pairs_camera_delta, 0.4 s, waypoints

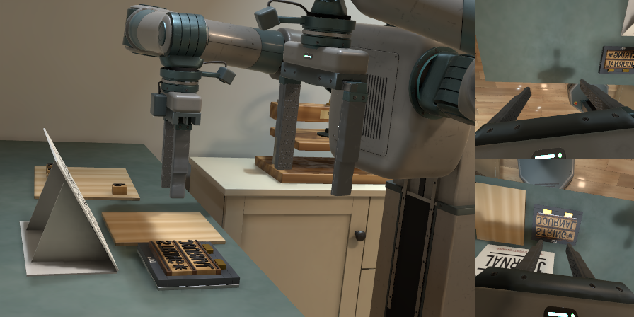R -113 47 1282, -9 97 20, 30 22 -93, 60. L 97 18 978, -9 97 20, -46 -22 86, 128. Base. Camera 467, 9 -98 -20

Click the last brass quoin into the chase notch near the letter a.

done
